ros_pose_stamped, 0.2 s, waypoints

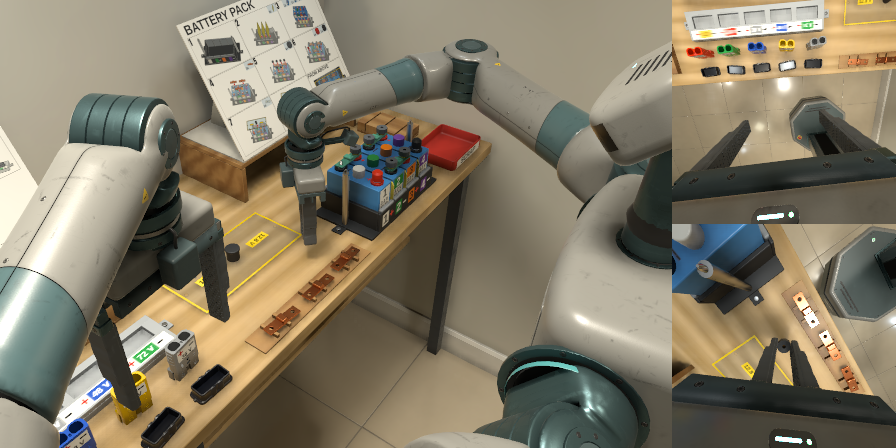R 605 -188 59, -1 -1 -100, -69 72 0, 24. L 451 288 292, 0 0 -100, 0 -100 0, 128. Base. Camera 81 565 803, 41 -67 -62, -85 -53 0
right_pose: {position: {x: 0.6050, y: -0.1875, z: 0.0594}, orientation: {x: 0.371, y: -0.928, z: 0.001, w: 0.004}}
right_gripper: {position: 0.0236}
left_pose: {position: {x: 0.4513, y: 0.2876, z: 0.2916}, orientation: {x: 1.000, y: 0.000, z: -0.001, w: 0.001}}
left_gripper: {position: 0.1280}
base: {forward: 0.0000, left: 0.0000, turn_left: 0.000}

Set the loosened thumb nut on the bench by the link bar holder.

right_pose: {position: {x: 0.6047, y: -0.1879, z: 0.0335}, orientation: {x: 0.351, y: -0.936, z: 0.001, w: 0.005}}
right_gripper: {position: 0.0002}
left_pose: {position: {x: 0.4513, y: 0.2878, z: 0.2914}, orientation: {x: 1.000, y: 0.000, z: -0.001, w: 0.000}}
base: {forward: 0.0000, left: -0.0002, turn_left: 0.000}
